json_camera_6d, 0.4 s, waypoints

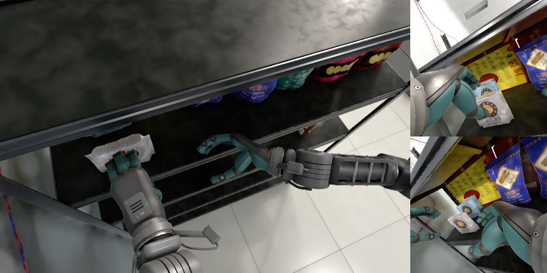R 10 63 575, -87 46 17, -37 -84 39, 63, tips 15 8 124, 21 86 125, 4 86 125, -12 86 121. L -131 71 498, -25 -19 95, 46 84 29, 60, tips 15 -9 125, 21 -84 126, 4 -84 126, -13 -84 122. Base. Camera 1861, 5 -45 -89
{"right": {"position": [0.010, 0.063, 0.575], "rotation": [-0.319, -0.283, -0.905, -0.365, -0.844, 0.393], "gripper": 0.063, "thumb": [0.015, 0.008, 0.124], "index": [0.021, 0.086, 0.125], "middle": [0.004, 0.086, 0.125], "ring": [-0.012, 0.086, 0.121]}, "left": {"position": [-0.131, 0.071, 0.498], "rotation": [0.854, -0.506, 0.123, 0.456, 0.840, 0.293], "gripper": 0.060, "thumb": [0.015, -0.009, 0.125], "index": [0.021, -0.084, 0.126], "middle": [0.004, -0.084, 0.126], "ring": [-0.013, -0.084, 0.122]}, "base": [0.000, 0.000, 0.000]}

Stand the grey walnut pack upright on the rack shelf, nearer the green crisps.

{"done": true}
